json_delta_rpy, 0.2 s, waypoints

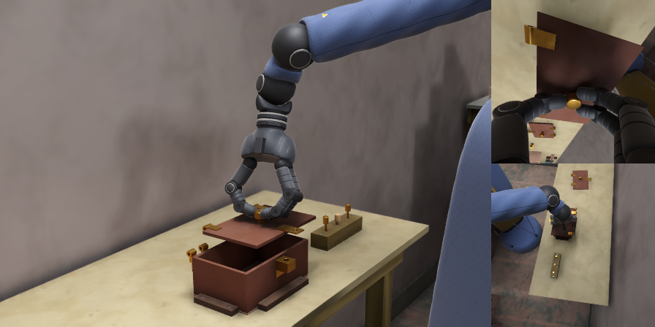R 674 228 131, -30 23 -93, -66 -75 3, 13, tips 0 -20 158, 15 15 159, -15 16 160. Base. Camera -451 551 562, 93 -25 -26, -26 -97 -2

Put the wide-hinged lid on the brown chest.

{"arm": {"position": {"x": -28.1, "y": 26.2, "z": -14.0}, "rotation": {"roll": -0.4, "pitch": -0.7, "yaw": -0.1}, "grip": 0.00, "thumb": {"thumb_x": 0.0, "thumb_y": 11.9, "thumb_z": -6.1}, "index": {"index_x": 0.0, "index_y": -9.3, "index_z": -4.7}, "middle": {"middle_x": 0.0, "middle_y": -11.8, "middle_z": -5.9}}}
